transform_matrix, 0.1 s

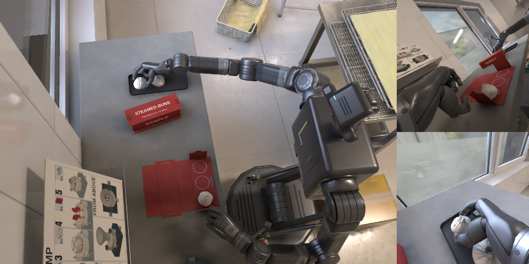R 665 -480 27, 60 40 -69, 63 -77 9, 44, tips 15 16 124, 24 74 125, 6 76 125, -10 40 65, -22 39 59. L 407 160 89, 48 -51 -72, -50 52 -70, 14, tips 17 -26 106, 17 -68 108, 6 -43 74, -10 -40 66, -21 -39 59. Base. Camera 519 437 1443, -6 -41 -91, -100 9 3
right matrix: 0.502 0.626 0.596 0.665 0.486 -0.775 0.404 -0.480 0.715 0.087 -0.694 0.027; gripper: 0.044; thumb: 0.015 0.016 0.124; index: 0.024 0.074 0.125; middle: 0.006 0.076 0.125; ring: -0.010 0.040 0.065; little: -0.022 0.039 0.059
left matrix: -0.725 -0.496 0.479 0.407 -0.689 0.517 -0.507 0.160 0.004 -0.698 -0.717 0.089; gripper: 0.014; thumb: 0.017 -0.026 0.106; index: 0.017 -0.068 0.108; middle: 0.006 -0.043 0.074; ring: -0.010 -0.040 0.066; little: -0.021 -0.039 0.059
base: 0.000 0.000 0.000

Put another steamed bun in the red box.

right gripper: 0.041; thumb: 0.015 0.018 0.124; index: 0.024 0.073 0.125; middle: 0.006 0.075 0.125; ring: -0.010 0.040 0.064; little: -0.022 0.039 0.058
left matrix: -0.725 -0.495 0.479 0.407 -0.689 0.517 -0.507 0.159 0.003 -0.698 -0.716 0.089; gripper: 0.015; thumb: 0.017 -0.026 0.107; middle: 0.006 -0.043 0.075; little: -0.021 -0.039 0.060
